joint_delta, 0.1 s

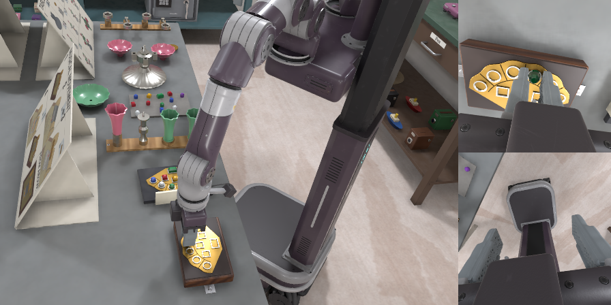R joints -23 7 16 119 0 38 23, 342 -69 334, 0 0 -100, 0 -100 0, 94. L joints 93 63 24 68 0 25 -47, 37 641 54, 0 1 -100, 71 -70 -1, 18. Torso joints 787. Base. Camera -296 1208 906, 32 -68 -66, -84 -52 13

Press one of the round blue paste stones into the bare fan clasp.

R499501500500500500501500 L499497500502500503500510 B500500500
